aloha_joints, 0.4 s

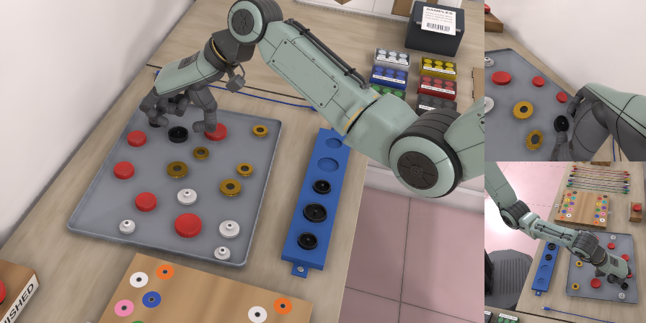R joints 46 29 78 20 -76 -32, 595 -417 26, 0 1 -100, 97 -24 -1, 27, tips 22 24 129, 22 88 130, 8 52 89, -14 48 79. Torso joints 618. Camera 563 356 681, -8 -72 -69, -100 6 5
[0.806, 0.500, 1.363, 0.343, -1.322, -0.557, 0.23, 0.022, 0.024, 0.129, 0.022, 0.088, 0.130, 0.008, 0.052, 0.089, -0.014, 0.048, 0.079, 0.618]

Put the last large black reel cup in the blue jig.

[0.799, 0.502, 1.337, 0.329, -1.278, -0.540, 0.23, 0.022, 0.024, 0.129, 0.022, 0.088, 0.130, 0.008, 0.052, 0.089, -0.014, 0.048, 0.079, 0.618]
